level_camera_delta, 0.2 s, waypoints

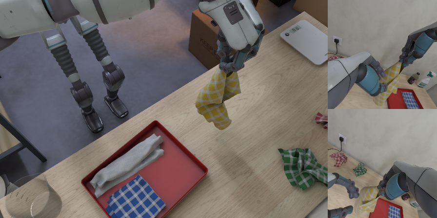R 155 536 443, 0 100 0, 59 0 -81, 0, tips 21 50 153, 32 62 155, 7 58 153. L 179 608 531, -50 59 -64, -79 0 62, 20, tips 21 -38 153, 30 -78 154, 6 -78 155. Base. Camera 1790, 0 87 50, 100 0 0

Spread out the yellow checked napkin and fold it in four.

R501500500501500500500t506533485i496476488m500492496 L485516490500490500499t500500500i500500500m500499500 B500500500
